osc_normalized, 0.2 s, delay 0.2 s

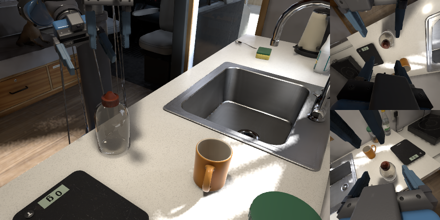R 623 62 1133, 74 39 -55, 41 -91 -10, 94. L 680 108 1200, 16 -3 -99, -20 98 -6, 58. Camera 1236 123 1383, -82 17 -54, 17 98 4

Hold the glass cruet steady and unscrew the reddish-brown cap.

[-0.003, 0.003, 0.003, -0.026, -0.019, 0.023, -1.00, 0.000, -0.002, 0.002, -0.001, 0.003, -0.024, -0.23]
